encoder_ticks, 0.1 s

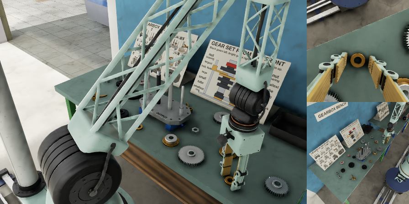R joints 14 40 138 -4 2 19, 525 -129 26, 0 0 -100, 49 87 0, 58. Torso joints 155. Camera -160 -394 798, 61 57 -55, 69 -73 0
2213,2501,3621,2006,2071,2262,58,155

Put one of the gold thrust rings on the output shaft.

2213,2501,3621,2009,2073,2265,27,155
